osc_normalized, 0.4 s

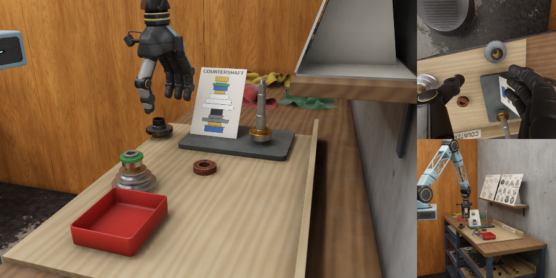R 459 385 136, 1 5 -100, 8 100 5, 93, tips 0 -61 176, 30 55 178, 0 56 178, -30 55 178. Camera 960 -362 373, -42 83 -37, 90 45 -2

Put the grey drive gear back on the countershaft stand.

[-0.261, 0.166, -0.208, -0.001, 0.001, -0.007, -0.17, 0.000, -0.010, 0.000, 0.000, 0.017, 0.001, 0.000, 0.008, 0.000, 0.000, 0.016, 0.000]
